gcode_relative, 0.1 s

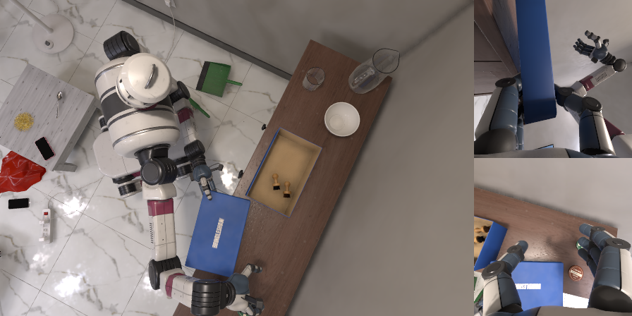R 381 -693 1104, 49 -37 -79, -45 -89 13, 84, tips 0 -52 145, 23 50 147, 0 50 147, -23 51 146. L 304 -391 868, 3 -96 26, -1 26 97, 24, tips 0 0 134, 23 -19 146, 0 -41 147, -23 -19 146. Camera 420 -374 1964, 4 10 -99, 95 -32 0

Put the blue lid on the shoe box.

T1 G91 G1 X0.0 Y0.0 Z0.0 A0.0 B0.0 C0.0 S84.3
T2 G91 G1 X-8.0 Y7.7 Z6.7 A0.0 B0.0 C0.0 S9.6
